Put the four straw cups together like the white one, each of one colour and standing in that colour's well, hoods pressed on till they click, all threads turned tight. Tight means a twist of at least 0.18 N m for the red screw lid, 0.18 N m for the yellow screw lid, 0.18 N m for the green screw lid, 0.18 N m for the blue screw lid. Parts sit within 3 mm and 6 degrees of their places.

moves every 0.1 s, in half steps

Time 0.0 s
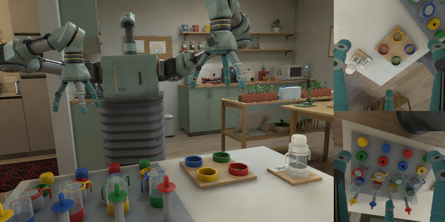C510 R422526440500600500600500501142t500418647i571541647m429541647e356480460 L540509418500600500400500499142t500582647i571459647m429459647e571466480

R499498503 L499498503
B500500503
B500500510
B500500521
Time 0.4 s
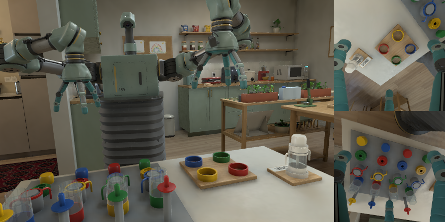C510 R424526440500600500600500502142t500418647i571541647m429541647e357480459 L542509420500600500400500497142t500582647i571459647m429459647e572466481

L499496503 B501500532
B501500543
B501500553
L499498503 B501500561
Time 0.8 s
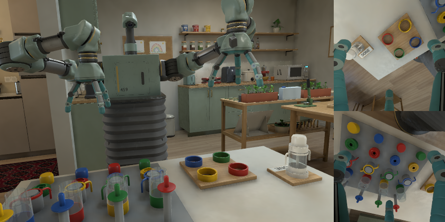C510 R438526436500600500599500515142t500418647i571541647m429541647e367480448 L558509431500600500401500485142t500582647i571459647m429459647e578466494

B501500569
B501500575
B501500581
B501500584
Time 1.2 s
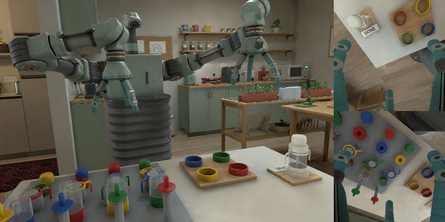C510 R462526435500600500593500536142t500418647i571541647m429541647e390480432 L580509456500600500407500464142t500582647i571459647m429459647e587466520

B501500586
B501500586
B502499586
B502499584
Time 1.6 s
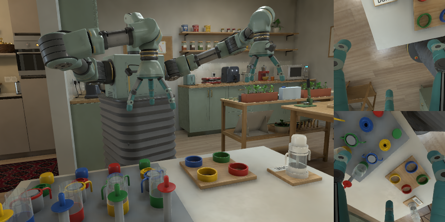C510 R489526440500600500582500557142t500418647i571541647m429541647e419480420 L599509488500600500418500443142t500582647i571459647m429459647e590466552

B501500580
B501500574
B501500568
B501500561
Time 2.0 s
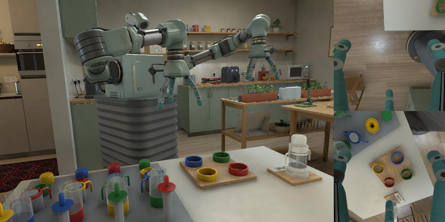C510 R510526449500600500569500572142t500418647i571541647m429541647e447480415 L608509518500600500431500427142t500582647i571459647m429459647e586466580

B501500552
B501500542
B501500531
R496498498 B500500520
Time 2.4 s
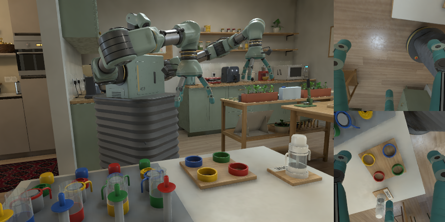C510 R521526456500600500561500580142t500418647i571541647m429541647e464480415 L611509535500600500440500420142t500582647i571459647m429459647e581466596

B500500509
hold
hold
hold
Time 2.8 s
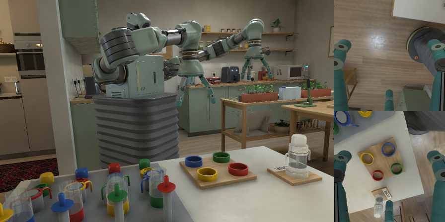C510 R522526456500600500560500580142t500418647i571541647m429541647e466480415 L611509536500600500440500420142t500582647i571459647m429459647e580466598

hold
hold
R485500479500504500500t500503500i497499500m503498500
R474504452500510500500t500512500i490494500m510494500
R458512420500518500500i490494500m510494500
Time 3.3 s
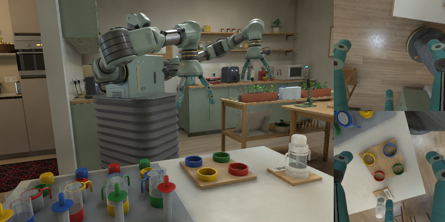C510 R520526453500600500562500579137t500423647i566538647m434538647e463480414 L611509537500600500440500420142t500582647i571459647m429459647e580466598

R450520402500526500500t500510499i491495499m509495499
R443530390500532500500t500506500i491495500m509495500
R442538385500536500500t500505500i490494500m510494500
R442546385500536500500t500505500i490494500m510494500
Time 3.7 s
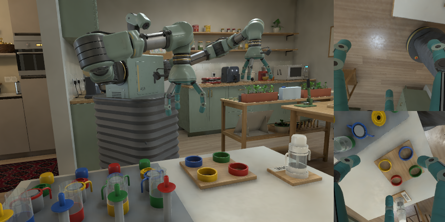C510 R511531434500600501575500567110t500434647i554531647m446531647e447484408 L611509536500600500440500420142t500582647i571459647m429459647e580466598

R444552389499536498500t500507500i490494500m510494500
R445556391497534499500t500508500i490494500m510494500
R445560393498534501500t500508500i490494500m510494500
R447564397498534501500t500508500i490494500m510495500
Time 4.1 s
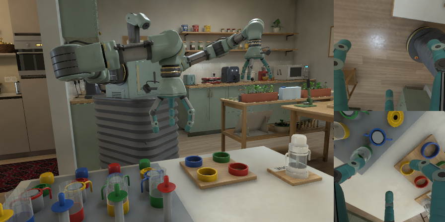C510 R502541415500600500587500549085t500444647i541524647m459524647e432491406 L611509536500600500440500420142t500582647i571459647m429459647e580466598

R450566402500534500500t500509500i496497500m504498500
R458564416499532498500t500509500i496498500m504498500
R464558431499526498500t500511500
R473546451497518499500t500512498i482490495m518490495
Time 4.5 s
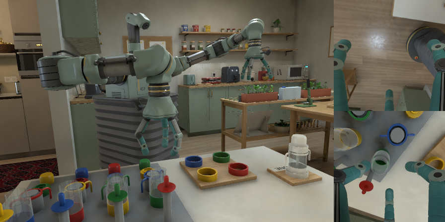C510 R494553399500600501595499531068t500456647i535520647m465521647e423497406 L611509536500600500440500420142t500582647i571459647m429459647e580466598

R483534466498510501500t500502500i499499500m501499500
R492518482t500501500
Rt500499501
hold
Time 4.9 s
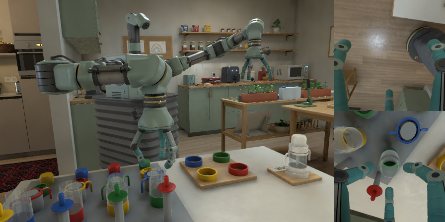C510 R492558394500600500596500527061t500460646i533519647m467519647e422499406 L611509536500600500440500420142t500582647i571459647m429459647e580466598

hold
Ri501501500
hold
R498496504
R499494505
hold
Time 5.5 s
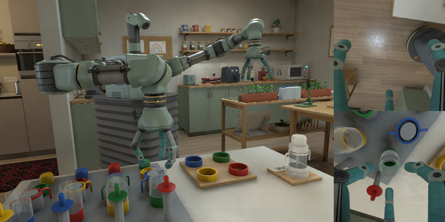C510 R491558394500600500596500527063t500460647i535520647m466520647e422499406 L611509536500600500440500420142t500582647i571459647m429459647e580466598

hold
hold
R498514501
R498532501
R499552503
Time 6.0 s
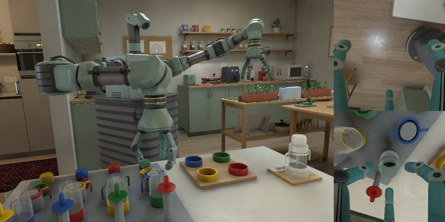C510 R491560394500600500596500527063t500460647i535520647m466520647e422500406 L611509536500600500440500420142t500582647i571459647m429459647e580466598

R499558503
R499556503
R498546501
R498534501
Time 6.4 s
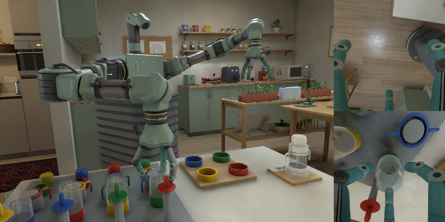C510 R492570394500600500596500527063t500460647i535520647m466520647e422505407 L611509536500600500440500420142t500582647i571459647m429459647e580466598

R498524501
R499514503
hold
hold
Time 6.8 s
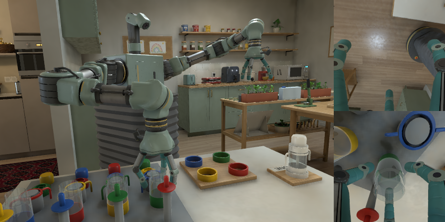C510 R492574394500600500596500527063t500460647i535520647m466520647e422507407 L611509536500600500440500420142t500582647i571459647m429459647e580466598

hold
R498496501t500505500i496498500m504498500
Rt500512500i490494500m510494500
Rt500504499i495497499m505497499
Rt500506498i491495497m509495497
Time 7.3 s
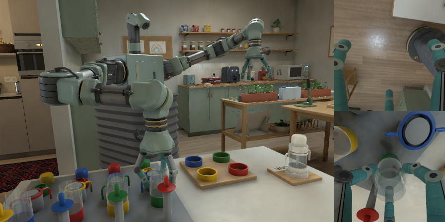C510 R492574394500600500596500527052t500466647i530517647m470517647e422506407 L611509536500600500440500420142t500582647i571459647m429459647e580466598

Rt500510496i487493495m513492495
Rt500510497i488493496
Rm512493496
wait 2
R501480506
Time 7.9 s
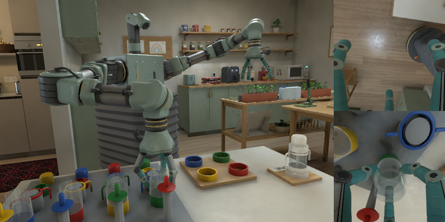C510 R492574394500600500596500527051t500467646i529517646m471516646e422506407 L611509536500600500440500420142t500582647i571459647m429459647e580466598

R507462512500498500500
R525448531500488500500
R543448554500476500500
R566454577500466500500
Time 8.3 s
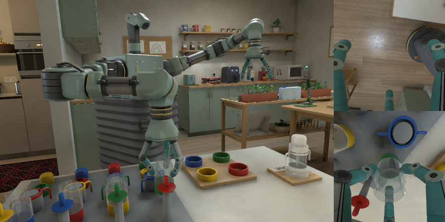C510 R497566400500600500594500535051t500467646i529517646m471516646e425504406 L610509536500600500440500420142t500582647i571459647m429459647e580466598

R577462592500460500500e578482498
R585470601500458500500
R586476603500456500500
R587480605502456499500
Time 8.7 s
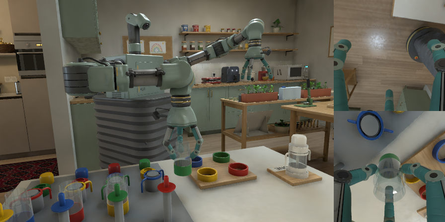C510 R512561417500600500581500558051t500467646i529517646m471516646e440501407 L611509536500600500440500420142t500582647i571459647m429459647e580466598

R587484602502456499500
R587488602502458499500
R586492603500458500500
R587496605500458500500
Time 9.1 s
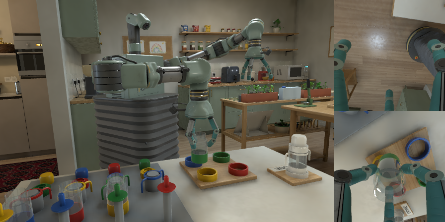C510 R526560433500600500566500575051t500467646i529517646m471516646e459500411 L611509536500600500440500420142t500582647i571459647m429459647e580466598

R586498603499456498500
R585502601501456497500
R583506598501458497500
R575510588500462500500
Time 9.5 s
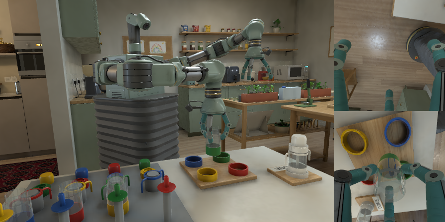C510 R543561453500600500541500591050t500467646i529517646m471516646e478500419 L611509536500600500440500420142t500582647i571459647m429459647e580466598

R562512575500470500500
R544512555500480500500
R529512538501490497500
R514506520
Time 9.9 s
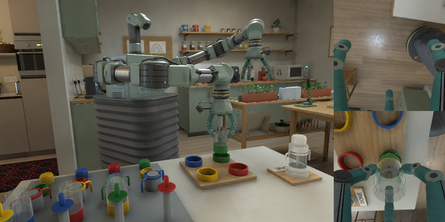C510 R551563463500600500530500596050t500467646i529517646m471516646e489501428 L611509537500600500440500420142t500582647i571459647m429459647e580466598

R505502509
hold
R497498499500500500500
hold
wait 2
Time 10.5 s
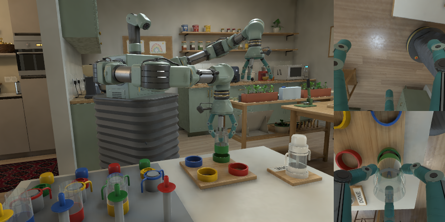C510 R552564463500600500529500596050t500467646i529517646m471516646e490501429 L611509537500600500440500420142t500582647i571459647m429459647e580466598

Rm512492496
R495498499
hold
R495498499
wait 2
R497500499
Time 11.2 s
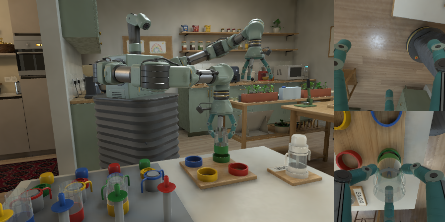C510 R552564463500600500530500596050t500467646i529517646m471516646e490501428 L611509536500600500440500420142t500582647i571459647m429459647e580466598

R497504499
R497508499
R497510499
R497510499
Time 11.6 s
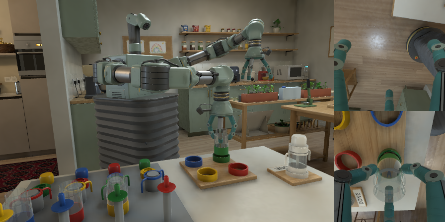C510 R552565463500600500529500596050t500467646i529517646m471516646e490502428 L611509537500600500440500420142t500582647i571459647m429459647e580466598

R497510499
R496510500i490492497
R496510500
R496510500
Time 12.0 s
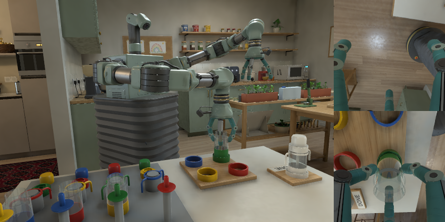C510 R552568463500600500530500596050t500467646i529516646m471516646e490504428 L611509537500600500440500420142t500582647i571459647m429459647e580466598

R497510499
R497510499
R497496499
hold
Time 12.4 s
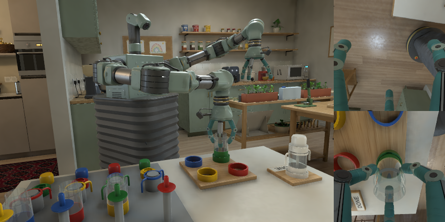C510 R552569463500600500530500596050t500467646i530516646m472516646e490505429 L611509537500600500440500420142t500582647i571459647m429459647e580466598

Ri488493496m511492496
hold
hold
hold
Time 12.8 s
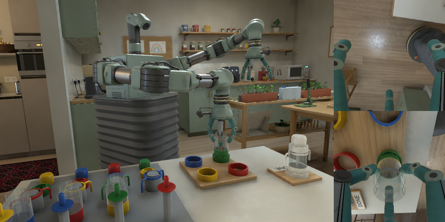C510 R552568463500600500530500596050t500467646i529516646m471516646e490504428 L611509537500600500440500420142t500582647i571459647m429459647e580466598

R497492499
R497484499
R497476499
R497472502
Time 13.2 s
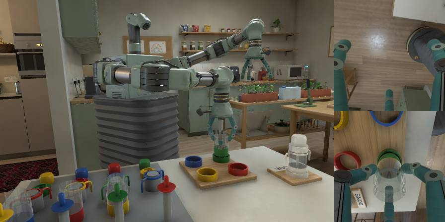C510 R552566463500600500530500596050t500467646i529516646m471516646e490503428 L611509536500600500440500420142t500582647i571459647m429459647e580466598

R497478502
hold
R497494499
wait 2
R497500499
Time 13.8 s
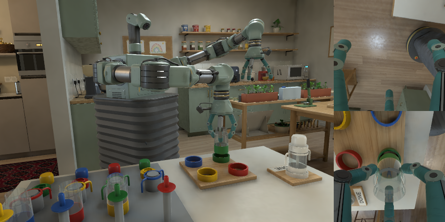C510 R552564463500600500529500596050t500467646i529516646m471516646e490501428 L611509536500600500440500420142t500582647i571459647m429459647e580466598

R497506499
R497510499
R497512499
R497510499
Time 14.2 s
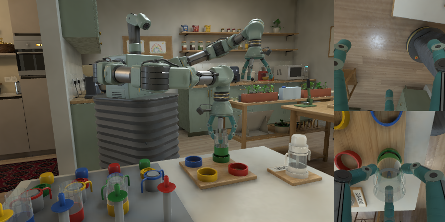C510 R552565463500600500529500596050t500467646i529516646m471516646e490503428 L611509536500600500440500420142t500582647i571459647m429459647e580466598

R496510500i489493496m510491496
R496510500
R496510500
R497510499
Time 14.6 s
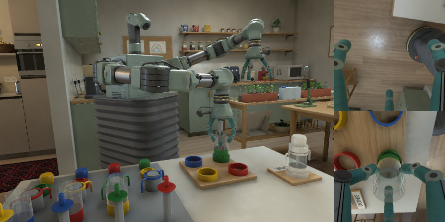C510 R552568463500600500529500596050t500466646i529516646m471515646e490504428 L611509536500600500440500420142t500582647i571459647m429459647e580466598

R497510499
R497510499
R498510501
R498510501
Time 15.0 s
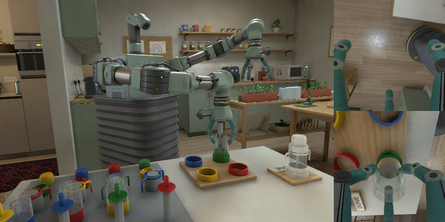C510 R552570463500600500529500596050t500466646i529516646m471515646e490506429 L611509536500600500440500420142t500582647i571459647m429459647e580466598

R497510499m512493496
R497510499
R497510499
R497508499
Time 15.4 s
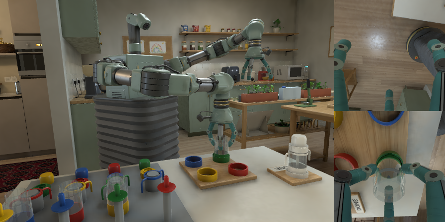C510 R552572463500600500530500596050t500466646i529516646m471515646e490507429 L611509537500600500440500420142t500582647i571459647m429459647e580466598

hold
R497496499
hold
hold
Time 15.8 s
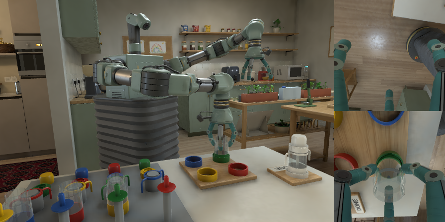C510 R552572463500600500530500596050t500466646i529516646m471515646e490507429 L611509536500600500440500420142t500582647i571459647m429459647e580466598

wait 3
R496498500t500505499i495496499m506496498
Rt500501500i499500500m501500500
Rt500499500i501501500m499501500
Rt500497500i502501500m498501500
Rt500496500i503502500m497501500
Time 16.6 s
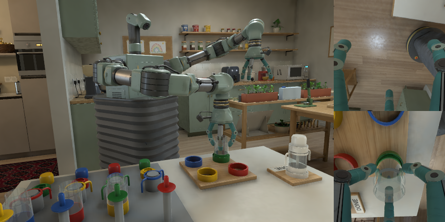C510 R552572463500600500529500596054t500465646i530517646m470517647e490507429 L611509537500600500440500420142t500582647i571459647m429459647e580466598

Ri503502500m497501500
Rm497502500
Rt500499500i502501500
Rt500499500m499502500
Ri501501500
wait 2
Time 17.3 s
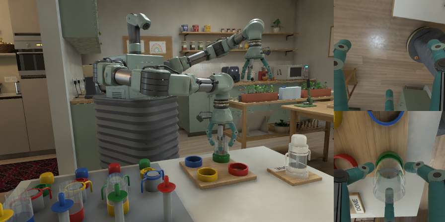C510 R552572463500600500530500596063t500461646i534520646m466520647e490507429 L611509537500600500440500420142t500582647i571459647m429459647e580466598

R497486499
R497468499
R497446499
R494434497
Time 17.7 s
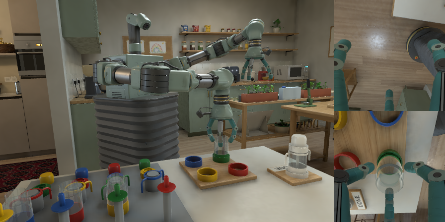C510 R552567463500600500530500596063t500461646i534520646m466520647e490504428 L611509536500600500440500420142t500582647i571459647m429459647e580466598

R481434488
R461442469
R436454447500498500500
R415464427
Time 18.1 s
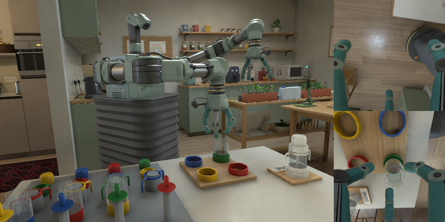C510 R545557457500600500529500596063t500461646i534520646m466520647e484497424 L611509537500600500440500420142t500582647i571459647m429459647e580466598

R399472415
R395478411500498500500
R395484411
R395488411
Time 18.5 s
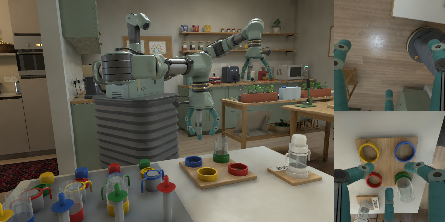C510 R527554441501600500528500596063t500461646i534520646m466520647e465494413 L611509536500600500440500420142t500582647i571459647m429459647e580466598

R395490411499498503500
R395494411
R395496411
R394498409500498500500
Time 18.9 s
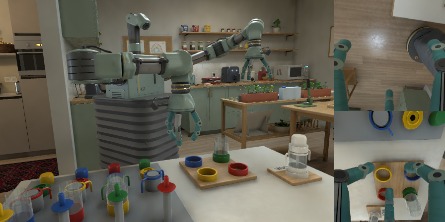C510 R508553425500600500527500596063t500461646i534520646m466520647e443493407 L611509536500600500440500420142t500582647i571459647m429459647e580466598

R394498409
R395500411500498500500
R395502411
R396504413500498500500
